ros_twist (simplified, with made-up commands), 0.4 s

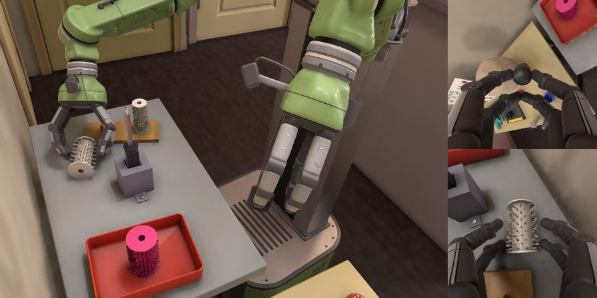R 558 -51 31, 32 59 -74, 88 -48 0, 55, tips 19 -36 147, 18 35 147, -18 36 146, -18 -35 147. L 444 383 251, 51 26 -82, -59 -58 -56, 23, tips 18 19 147, 18 -20 146, -18 -7 142, -18 5 142. Base. Camera 682 576 591, -46 -58 -67, -82 56 7

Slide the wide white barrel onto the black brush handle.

right_twist: {linear: {x: 0.000, y: 0.000, z: 0.000}, angular: {x: 0.00, y: 0.00, z: 0.00}}
right_gripper: {position: 0.029}
right_thumb: {thumb_x: -0.001, thumb_y: 0.036, thumb_z: 0.000}
right_index: {index_x: 0.000, index_y: -0.035, index_z: 0.000}
right_middle: {middle_x: 0.000, middle_y: -0.034, middle_z: 0.000}
right_ring: {ring_x: 0.000, ring_y: 0.037, ring_z: 0.000}
left_twist: {linear: {x: 0.000, y: 0.000, z: 0.000}, angular: {x: 0.00, y: 0.00, z: 0.00}}
left_gripper: {position: 0.007}
left_thumb: {thumb_x: 0.000, thumb_y: 0.000, thumb_z: 0.000}
left_index: {index_x: 0.000, index_y: 0.002, index_z: 0.001}
left_middle: {middle_x: 0.000, middle_y: 0.000, middle_z: 0.000}
left_ring: {ring_x: 0.000, ring_y: 0.000, ring_z: 0.000}
cmd_vel: {linear: {x: 0.000, y: 0.000}, angular: {z: 0.000}}
